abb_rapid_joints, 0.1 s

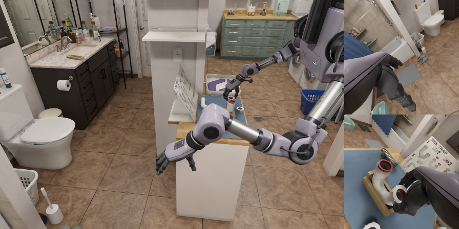R joints -34 54 102 65 -29 -24, 313 -481 133, -1 0 -100, 92 39 -1, 47, tips 14 16 124, 23 79 125, 5 77 125, -12 42 57, -28 40 51. L joints 25 25 92 25 -79 1, 593 425 331, 0 0 -100, -100 0 0, 96, tips 15 12 123, 26 -105 124, 5 -106 125, -16 -106 122, -40 -102 103. Torso joints 780. Base. Camera 522 996 919, 12 -83 -54, -99 -14 -2
T_ROB_R: MoveAbsJ [-33.8,54.4,101.8,65.0,-28.7,-24.1], vmax, fine, tool0;
T_ROB_R: g_MoveTo 47.0;
T_ROB_R: Set_thumb [14.4,15.8,124.2];
T_ROB_R: Set_index [23.4,78.7,125.2];
T_ROB_R: Set_middle [5.0,76.9,124.7];
T_ROB_R: Set_ring [-11.7,41.8,56.7];
T_ROB_R: Set_little [-27.6,39.5,51.3];
T_ROB_L: MoveAbsJ [24.9,25.1,91.7,25.0,-79.4,0.8], vmax, fine, tool0;
T_ROB_L: g_MoveTo 96.0;
T_ROB_L: Set_thumb [15.0,12.0,123.1];
T_ROB_L: Set_index [25.9,-105.5,124.4];
T_ROB_L: Set_middle [5.0,-106.2,125.3];
T_ROB_L: Set_ring [-16.1,-106.4,121.7];
T_ROB_L: Set_little [-39.7,-102.1,103.2];
Set_torso [780.1];
Set_base [0.0,0.0,0.0];

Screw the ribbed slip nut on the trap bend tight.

T_ROB_R: MoveAbsJ [-35.7,47.6,103.6,34.8,-27.3,10.8], vmax, fine, tool0;
T_ROB_R: g_MoveTo 32.1;
T_ROB_R: Set_thumb [16.7,35.8,120.2];
T_ROB_R: Set_index [22.5,67.1,124.1];
T_ROB_R: Set_middle [5.0,68.3,122.7];
T_ROB_R: Set_ring [-11.6,42.4,56.1];
T_ROB_R: Set_little [-27.5,40.0,50.7];
T_ROB_L: MoveAbsJ [24.9,25.0,91.7,24.8,-79.4,0.8], vmax, fine, tool0;
T_ROB_L: Set_thumb [15.0,11.9,123.1];
T_ROB_L: Set_index [25.9,-105.4,124.4];
